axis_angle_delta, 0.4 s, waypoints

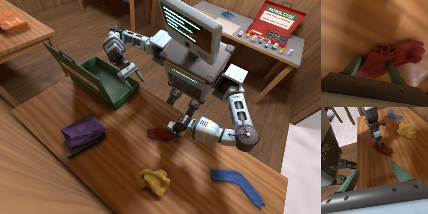R 346 -212 248, 0 77 -64, 100 -2 -3, 90. L 391 106 23, 3 -20 -98, 15 -97 21, 73. Base. Camera 846 219 941, -53 -26 -81, -57 81 11

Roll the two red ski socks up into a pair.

right position: 0.0 0.0 0.0
left position: 0.0 0.0 -0.3
base: 0.0 0.0 0.0
